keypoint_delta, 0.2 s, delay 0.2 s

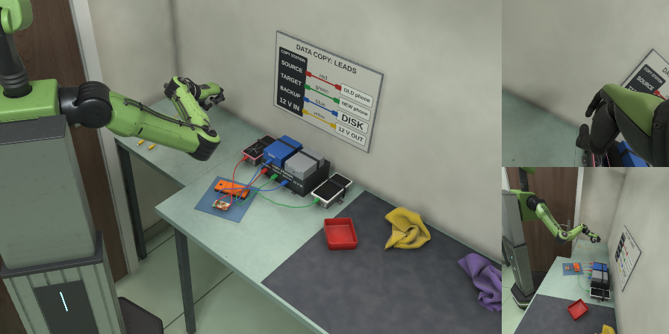R -123 1116 1674, 27 93 25, 71 -37 60, 8, tips 18 31 107, 18 63 108, 7 43 74, -10 40 66. Base. Camera 1305, 1 65 76, 100 -1 0

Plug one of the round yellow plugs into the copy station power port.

R499500500497502498504499503t500501500i500500500m500500500r500500500 B500500623
